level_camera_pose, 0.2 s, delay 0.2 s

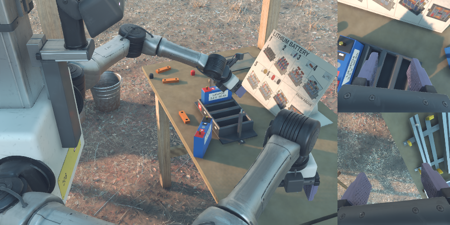R 230 625 567, 5 100 6, 100 -5 3, 94. L 251 831 1309, 56 77 29, 47 0 -89, 56. Base. Camera 1843, -2 58 81, 100 3 0
R558656392505600506600495503094 L563708577556577529547500411056 B500500500

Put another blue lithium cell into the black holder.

L576706554552576539560500420056
